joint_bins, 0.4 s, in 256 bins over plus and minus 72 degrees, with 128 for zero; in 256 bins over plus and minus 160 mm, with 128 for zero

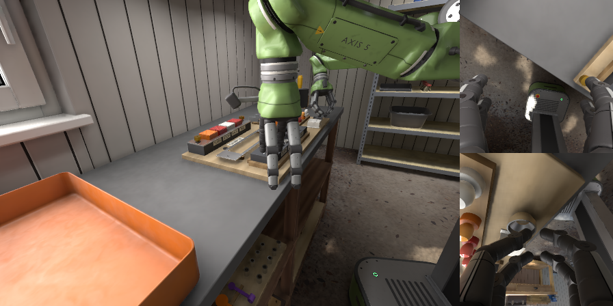R joints 49 -1 60 29 139 148 -112, 371 -412 911, -6 53 -85, -99 -10 0, 9, tips 18 -13 147, 18 13 147, -18 13 147, -18 -12 147. L joints 2 36 -3 78 123 144 -141, 599 216 968, 0 0 -100, 14 -99 0, 126, tips 18 74 147, 18 -74 147, -18 -74 147, -18 74 147. Torso joints 818. Base. Camera 614 591 1152, 18 -90 -40, -98 -17 -6

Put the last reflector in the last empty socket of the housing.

128 130 123 129 131 124 130 19 128 128 128 128 128 128 128 128 128 128 128 128 128 128 128 128 128 128 128 255 128 128 128 128 128 128 128 128 128 128 128 128 128 128 128 128
